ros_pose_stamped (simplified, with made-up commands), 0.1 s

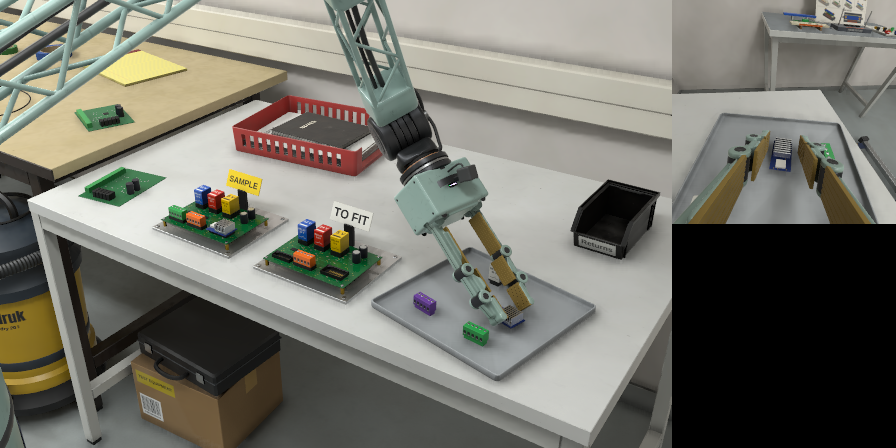R 806 -338 42, -21 -74 -64, -96 27 0, 50. Camera -171 -748 753, 70 53 -48, 60 -80 -3
pose: {position: {x: 0.8057, y: -0.3376, z: 0.0419}, orientation: {x: 0.547, y: -0.723, z: 0.255, w: 0.337}}
gripper: {position: 0.0505}

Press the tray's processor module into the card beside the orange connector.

pose: {position: {x: 0.8066, y: -0.3370, z: 0.0417}, orientation: {x: 0.547, y: -0.723, z: 0.255, w: 0.336}}
gripper: {position: 0.0105}
